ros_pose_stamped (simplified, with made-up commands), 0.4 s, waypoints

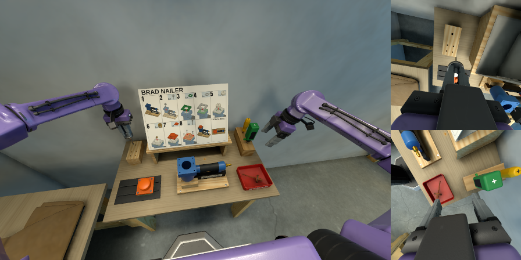R 479 -399 1005, 10 24 -97, 97 -25 3, 75. L 596 259 1006, 2 1 -100, 0 -100 -1, 13. Base. Camera 129 -11 1470, 69 -9 -72, -14 -99 0
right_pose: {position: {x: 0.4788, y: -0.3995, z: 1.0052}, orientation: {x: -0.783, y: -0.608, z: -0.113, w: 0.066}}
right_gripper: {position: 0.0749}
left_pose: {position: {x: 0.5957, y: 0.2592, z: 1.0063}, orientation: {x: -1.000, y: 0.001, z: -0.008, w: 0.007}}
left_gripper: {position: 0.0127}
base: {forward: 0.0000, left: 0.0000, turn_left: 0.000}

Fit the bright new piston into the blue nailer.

right_pose: {position: {x: 0.5802, y: -0.3952, z: 1.0180}, orientation: {x: -0.737, y: -0.676, z: -0.003, w: 0.002}}
left_pose: {position: {x: 0.5118, y: 0.1632, z: 1.0618}, orientation: {x: -1.000, y: 0.001, z: -0.002, w: 0.005}}
left_gripper: {position: 0.0000}
